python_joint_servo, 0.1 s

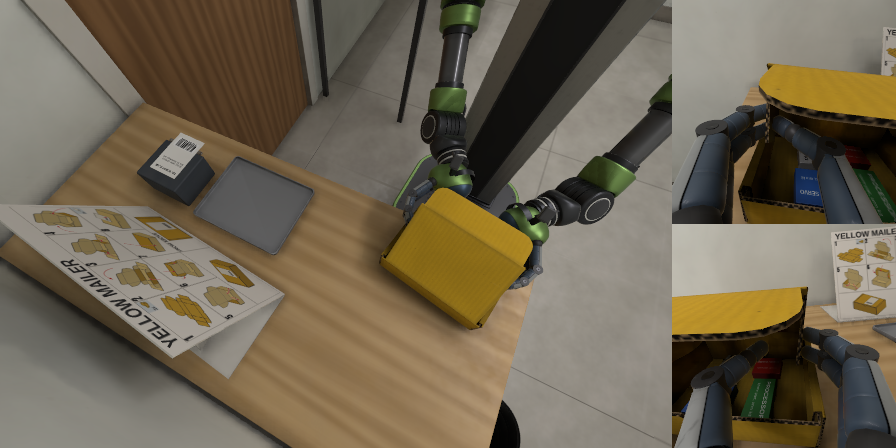R joints -25 -11 62 155 -36 -68, 499 -65 97, 100 -2 -9, -2 -100 1, 35, tips 0 -26 145, 12 27 147, -12 26 147. L joints -13 -8 59 136 -45 -55, 521 95 96, 100 -3 -7, -3 -100 0, 0, tips 0 -5 141, 12 -21 146, -12 -20 146. Torso joints 813. Base. Camera 789 -58 670, -32 -25 -91, -53 85 -5
right.servo_j([-0.431, -0.186, 1.089, 2.712, -0.636, -1.192])
right.gripper.move(0.035)
right.move_thumb(0.000, -0.026, 0.145)
right.move_index(0.012, 0.027, 0.147)
right.move_middle(-0.012, 0.026, 0.147)
left.servo_j([-0.219, -0.143, 1.025, 2.382, -0.788, -0.968])
left.gripper.move(0.000)
left.move_thumb(0.000, -0.005, 0.141)
left.move_index(0.012, -0.021, 0.146)
left.move_middle(-0.012, -0.020, 0.146)
torso.move(0.813)
base.move(0.000, 0.000, 0.000)

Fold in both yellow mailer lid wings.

right.servo_j([-0.350, -0.308, 1.288, 2.310, -0.571, -0.850])
right.gripper.move(0.033)
right.move_index(0.012, 0.022, 0.146)
left.servo_j([-0.219, -0.142, 1.023, 2.380, -0.790, -0.967])
left.move_thumb(0.000, -0.015, 0.134)
left.move_index(0.012, -0.012, 0.144)
left.move_middle(-0.012, -0.009, 0.143)
